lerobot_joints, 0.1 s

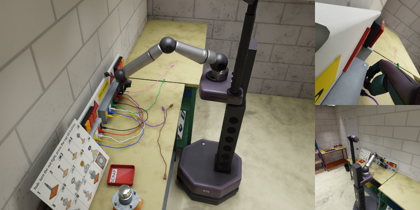R joints -20 68 -2 56 142 -69 -51, 680 92 919, 12 0 -99, 1 -100 0, 4, tips 11 38 124, 24 58 127, 6 55 126, -10 42 56, -22 41 51. Torso joints 768. Base. Camera 54 1603 2070, 19 -76 -62, -97 -24 0
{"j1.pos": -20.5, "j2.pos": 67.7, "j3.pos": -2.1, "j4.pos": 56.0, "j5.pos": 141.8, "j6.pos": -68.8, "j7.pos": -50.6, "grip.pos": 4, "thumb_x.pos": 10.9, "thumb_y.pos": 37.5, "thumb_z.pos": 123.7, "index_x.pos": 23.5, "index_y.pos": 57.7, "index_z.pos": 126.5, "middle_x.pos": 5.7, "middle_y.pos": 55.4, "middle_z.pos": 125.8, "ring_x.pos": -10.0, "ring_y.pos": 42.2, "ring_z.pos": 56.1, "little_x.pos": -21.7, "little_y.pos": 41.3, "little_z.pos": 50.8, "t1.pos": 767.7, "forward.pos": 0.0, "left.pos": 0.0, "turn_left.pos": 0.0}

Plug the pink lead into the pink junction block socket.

{"j1.pos": -20.5, "j2.pos": 67.4, "j3.pos": -2.1, "j4.pos": 55.8, "j5.pos": 141.4, "j6.pos": -67.7, "j7.pos": -50.7, "grip.pos": 0, "thumb_x.pos": 21.8, "thumb_y.pos": 81.1, "thumb_z.pos": 97.1, "index_x.pos": 17.4, "index_y.pos": 30.2, "index_z.pos": 113.2, "middle_x.pos": 4.2, "middle_y.pos": 32.2, "middle_z.pos": 110.7, "ring_x.pos": -10.6, "ring_y.pos": 42.6, "ring_z.pos": 55.8, "little_x.pos": -21.1, "little_y.pos": 40.7, "little_z.pos": 51.1, "t1.pos": 767.8, "forward.pos": -0.1, "left.pos": -0.1, "turn_left.pos": 0.0}
